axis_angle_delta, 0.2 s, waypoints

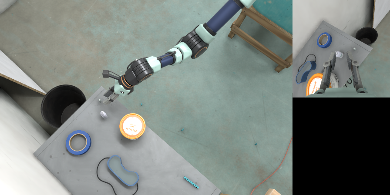R 695 -194 133, 65 -31 -69, -68 -64 -36, 32. Base. Camera 840 165 1230, -23 -20 -95, -66 75 0

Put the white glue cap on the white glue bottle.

position: -0.1 -1.8 -2.8; rotation: -0.81 0.27 0.53 9.5
base: 0.0 0.0 0.0
